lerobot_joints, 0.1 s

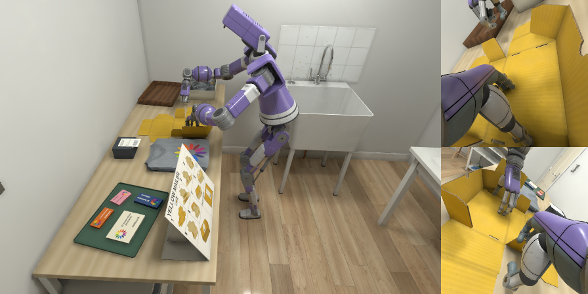R joints 61 33 -34 67 88 -80 -76, 524 -174 875, 1 13 -99, 7 99 13, 25, tips 16 19 107, 17 75 107, 6 44 74, -10 40 66. L joints 73 43 -85 103 51 -42 12, 441 60 818, -1 3 -100, -58 82 3, 96, tips 15 7 125, 21 -100 125, 3 -109 124, -12 -101 121. Torso joints 478. Base. Camera 229 1553 1796, 2 -80 -60, -100 -4 3
{"right_j1.pos": 61.2, "right_j2.pos": 32.9, "right_j3.pos": -34.0, "right_j4.pos": 67.4, "right_j5.pos": 88.0, "right_j6.pos": -80.2, "right_j7.pos": -75.8, "right_grip.pos": 26, "right_thumb_x.pos": 16.1, "right_thumb_y.pos": 19.2, "right_thumb_z.pos": 106.8, "right_index_x.pos": 16.6, "right_index_y.pos": 74.6, "right_index_z.pos": 107.4, "right_middle_x.pos": 6.3, "right_middle_y.pos": 43.7, "right_middle_z.pos": 74.4, "right_ring_x.pos": -10.0, "right_ring_y.pos": 40.4, "right_ring_z.pos": 66.1, "left_j1.pos": 72.9, "left_j2.pos": 42.6, "left_j3.pos": -85.4, "left_j4.pos": 102.7, "left_j5.pos": 51.2, "left_j6.pos": -41.9, "left_j7.pos": 11.8, "left_grip.pos": 100, "left_thumb_x.pos": 15.3, "left_thumb_y.pos": 6.9, "left_thumb_z.pos": 124.6, "left_index_x.pos": 21.0, "left_index_y.pos": -100.4, "left_index_z.pos": 125.1, "left_middle_x.pos": 3.3, "left_middle_y.pos": -109.4, "left_middle_z.pos": 124.4, "left_ring_x.pos": -12.1, "left_ring_y.pos": -100.9, "left_ring_z.pos": 121.3, "t1.pos": 478.3, "forward.pos": 0.0, "left.pos": 0.0, "turn_left.pos": 0.0}

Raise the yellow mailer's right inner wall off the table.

{"right_j1.pos": 56.7, "right_j2.pos": 37.6, "right_j3.pos": -31.2, "right_j4.pos": 67.5, "right_j5.pos": 91.0, "right_j6.pos": -81.4, "right_j7.pos": -81.9, "right_grip.pos": 26, "right_thumb_x.pos": 16.5, "right_thumb_y.pos": 19.0, "right_thumb_z.pos": 106.6, "right_index_x.pos": 16.5, "right_index_y.pos": 73.8, "right_index_z.pos": 107.8, "right_middle_x.pos": 6.0, "right_middle_y.pos": 43.7, "right_middle_z.pos": 74.6, "right_ring_x.pos": -10.0, "right_ring_y.pos": 40.4, "right_ring_z.pos": 65.9, "left_j1.pos": 73.3, "left_j2.pos": 41.8, "left_j3.pos": -86.1, "left_j4.pos": 101.5, "left_j5.pos": 52.2, "left_j6.pos": -43.7, "left_j7.pos": 11.5, "left_grip.pos": 85, "left_thumb_x.pos": 15.3, "left_thumb_y.pos": 7.1, "left_thumb_z.pos": 124.6, "left_index_x.pos": 21.2, "left_index_y.pos": -100.3, "left_index_z.pos": 125.2, "left_middle_x.pos": 3.8, "left_middle_y.pos": -95.9, "left_middle_z.pos": 126.4, "left_ring_x.pos": -12.2, "left_ring_y.pos": -100.7, "left_ring_z.pos": 121.4, "t1.pos": 477.9, "forward.pos": -0.1, "left.pos": 0.1, "turn_left.pos": 0.0}
